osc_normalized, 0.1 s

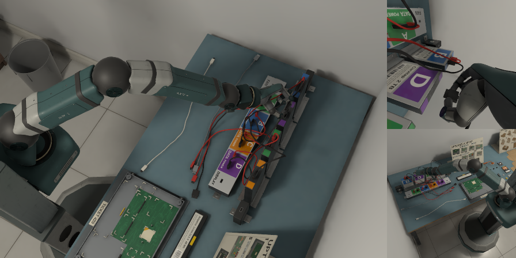R 559 -616 187, -1 -81 -58, 100 -6 6, 9, tips 18 30 107, 18 63 108, 6 45 63. Base. Camera -136 -764 1431, 35 28 -89, 49 -87 -7

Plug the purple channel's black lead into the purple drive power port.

[0.000, -0.003, -0.017, -0.063, 0.050, 0.035, 1.00, 0.000, 0.000, 0.000, 0.000, 0.000, 0.000, 0.000, 0.000, 0.000, 0.000, 0.000, 0.000]
